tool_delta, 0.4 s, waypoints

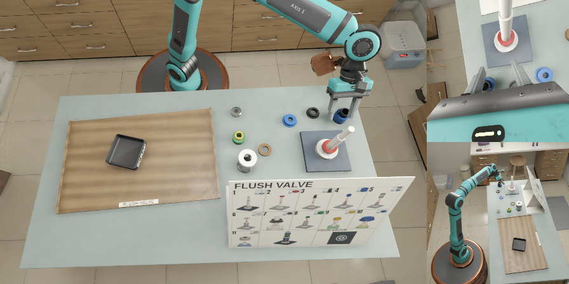R 394 702 367, 3 85 -53, -100 0 -7, 56. Base. Camera 1688, -3 93 37, 100 3 0

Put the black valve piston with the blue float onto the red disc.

R456447499500501500500 B501499500
